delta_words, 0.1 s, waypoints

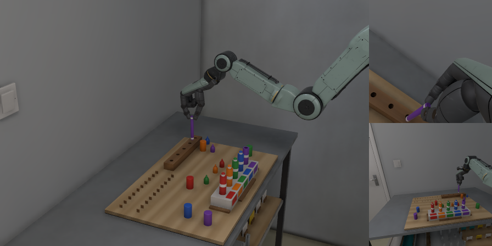R 34 732 1796, -1 100 0, -91 -1 42, 0, tips 19 43 148, 22 69 150, 8 52 82, -14 49 73. Base. Camera 899, 0 39 92, 100 0 0

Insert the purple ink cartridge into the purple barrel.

R right 30 up 20 near 30 tipaway 0t502511497i502489496m500500496r500501497 B500500500
